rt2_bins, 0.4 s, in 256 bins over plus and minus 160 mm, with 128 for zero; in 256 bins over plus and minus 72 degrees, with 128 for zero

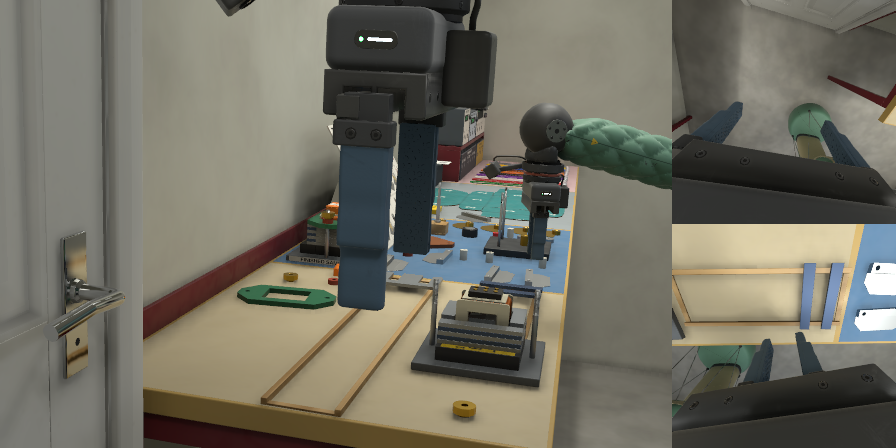R 568 -598 104, 0 1 -100, 20 -98 -1, 33. L 605 468 322, 0 0 -100, 0 -100 0, 110. Base. Camera 519 893 422, 26 -95 -19, -96 -27 4

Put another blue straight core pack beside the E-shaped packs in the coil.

0 123 100 103 128 128 108 180 128 128 128 128 128 128 0 128 128 128
